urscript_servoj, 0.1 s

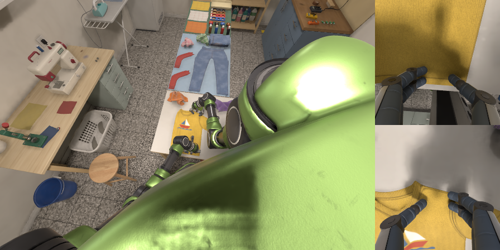R joints 34 8 69 41 -74 88, 473 -400 842, 0 0 -100, -68 -73 0, 40, tips 0 -29 146, 12 28 147, -12 28 146. L joints -60 5 72 41 -69 94, 230 -175 840, 0 0 -100, -69 -73 0, 41, tips 0 30 145, 12 -28 147, -12 -29 146. Torso joints 806. Base. Head -34 66. Camera 82 -36 1788, 33 -23 -91, -57 -82 0
servoj([0.5888, 0.1337, 1.2069, 0.7215, -1.2874, 1.5402]) # right
rq_move(174) # right
set_thumb([0.000, -0.029, 0.146]) # right
set_index([0.012, 0.028, 0.147]) # right
set_middle([-0.012, 0.028, 0.146]) # right
servoj([-1.0521, 0.0895, 1.2545, 0.7143, -1.2077, 1.6460]) # left
rq_move(173) # left
set_thumb([0.000, 0.030, 0.145]) # left
set_index([0.012, -0.028, 0.147]) # left
set_middle([-0.012, -0.029, 0.146]) # left
set_torso([0.806])
set_base([0.000, 0.000, 0.0000])
set_head([-0.6017, 1.1515])

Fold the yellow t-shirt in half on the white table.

servoj([0.5869, 0.1381, 1.1902, 0.7241, -1.2768, 1.5329]) # right
set_thumb([0.000, -0.030, 0.145]) # right
set_index([0.012, 0.028, 0.146]) # right
servoj([-1.0523, 0.0952, 1.2336, 0.7182, -1.1965, 1.6350]) # left
set_middle([-0.012, -0.029, 0.147]) # left
set_base([0.000, 0.000, -0.0001])
